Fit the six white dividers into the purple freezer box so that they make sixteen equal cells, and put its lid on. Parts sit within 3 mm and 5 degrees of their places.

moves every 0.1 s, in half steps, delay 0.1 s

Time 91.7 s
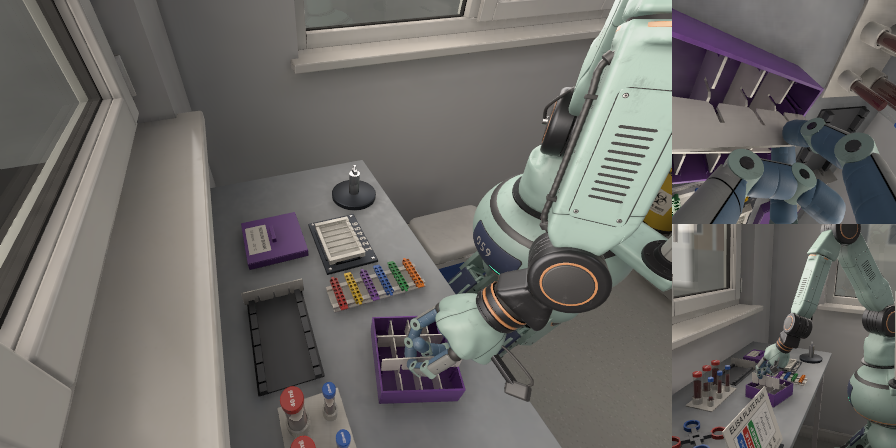C544 R530626302447585499415447497014t500528601i507504646m493503646e576494339

R500506500501500506500
R503506501500500509500
R503510501500500509500
R502514499
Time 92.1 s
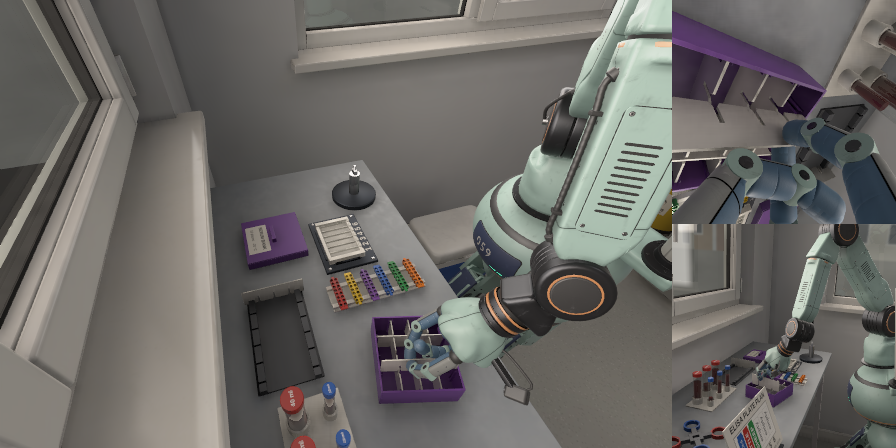C544 R531628302444583499417444497014t500528601i507504646m493503646e575496336

R502518499499500503500
R502522499
R500526500
R501528502
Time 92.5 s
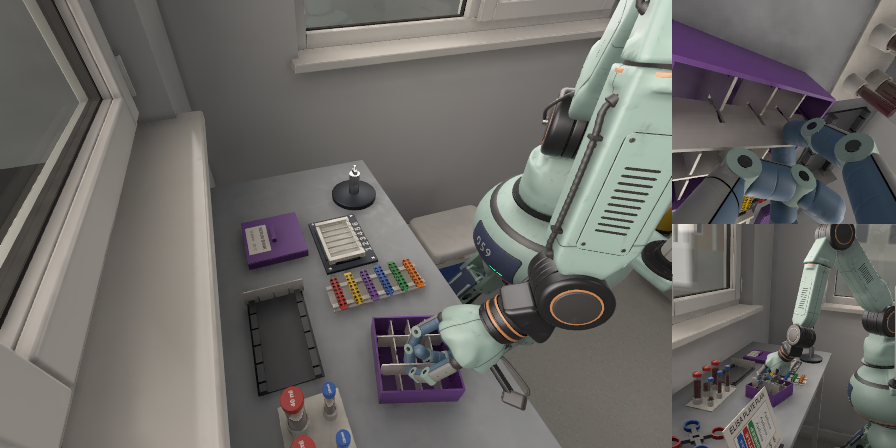C544 R531632302441581499419441497014t500528601i507504646m493503646e574499333

R501526502
R500522500
R500514500
R500508500
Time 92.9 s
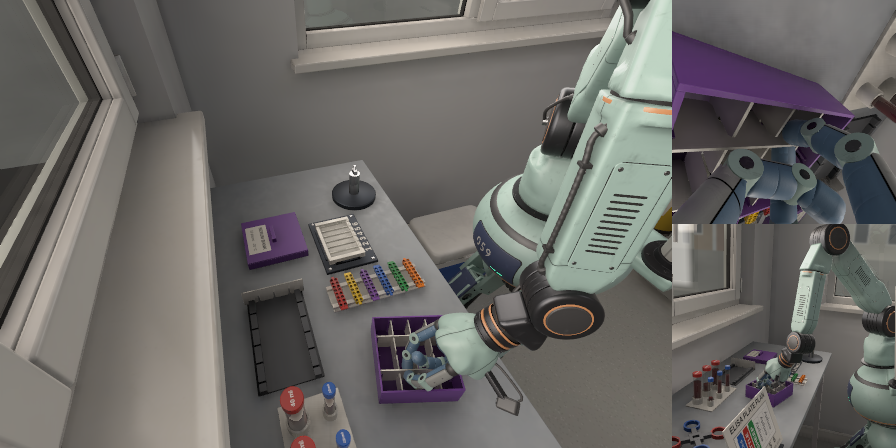C544 R531637302441581499419441497014t500528601i507504646m493503646e572503328

hold
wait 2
Rt500500502i509505500m491505500
hold
Ri509505499m491505499
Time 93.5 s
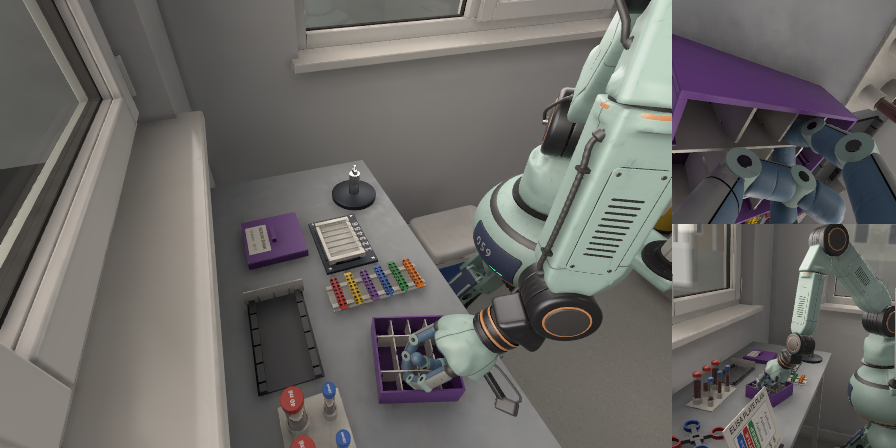C544 R531638302441581498419441497014t500528601i507504646m493504646e572504328

Rt500500499i505503500m495503500
Ri500500501m500500501
Ri498499502m502499501
Ri495497502
